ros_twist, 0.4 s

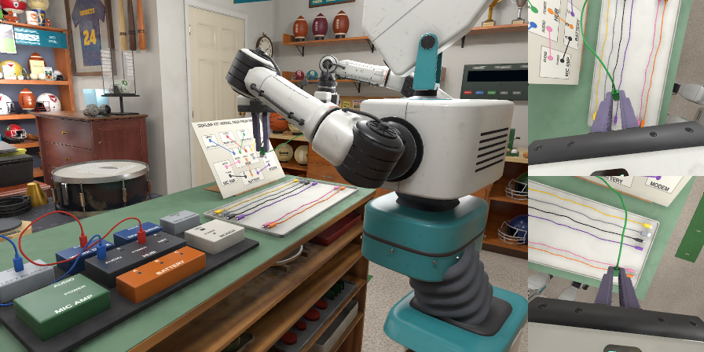R 559 -283 213, 5 2 -100, 35 -94 0, 12. L 567 7 206, 9 -17 -98, -87 -49 0, 15. Base. Camera -262 761 380, 72 -66 -23, -67 -74 1

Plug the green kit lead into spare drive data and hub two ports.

right_twist: {linear: {x: -0.005, y: 0.027, z: 0.030}, angular: {x: 0.05, y: -0.15, z: -0.60}}
right_gripper: {position: 0.000}
left_twist: {linear: {x: 0.056, y: -0.059, z: 0.045}, angular: {x: -0.27, y: -0.17, z: 0.18}}
left_gripper: {position: 0.000}
cmd_vel: {linear: {x: 0.000, y: 0.000}, angular: {z: 0.000}}
